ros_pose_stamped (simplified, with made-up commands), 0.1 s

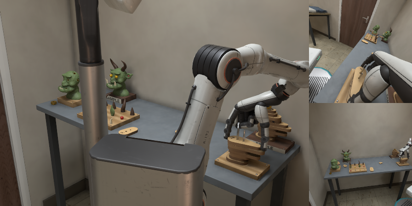R 470 -135 969, -25 10 -96, 38 92 0, 84, tips 21 -6 176, 21 135 179, 9 64 89, -15 61 79, -31 60 72. Base. Camera -666 -186 1513, 89 30 -35, 32 -95 -1
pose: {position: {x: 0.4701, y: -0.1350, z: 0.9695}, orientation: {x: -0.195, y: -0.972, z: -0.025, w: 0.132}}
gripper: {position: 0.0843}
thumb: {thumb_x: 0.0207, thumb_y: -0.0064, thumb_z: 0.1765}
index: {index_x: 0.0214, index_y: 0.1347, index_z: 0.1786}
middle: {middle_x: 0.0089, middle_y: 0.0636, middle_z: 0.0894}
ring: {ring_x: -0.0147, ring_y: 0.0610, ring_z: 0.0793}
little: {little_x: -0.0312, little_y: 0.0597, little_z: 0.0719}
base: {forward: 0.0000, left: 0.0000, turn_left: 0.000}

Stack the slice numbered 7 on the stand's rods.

pose: {position: {x: 0.4698, y: -0.1352, z: 0.9700}, orientation: {x: -0.195, y: -0.972, z: -0.025, w: 0.130}}
gripper: {position: 0.0690}
thumb: {thumb_x: 0.0219, thumb_y: -0.0004, thumb_z: 0.1776}
index: {index_x: 0.0214, index_y: 0.1287, index_z: 0.1796}
middle: {middle_x: 0.0089, middle_y: 0.0637, middle_z: 0.0894}
ring: {ring_x: -0.0151, ring_y: 0.0615, ring_z: 0.0789}
little: {little_x: -0.0303, little_y: 0.0593, little_z: 0.0723}
base: {forward: 0.0000, left: 0.0001, turn_left: 0.000}
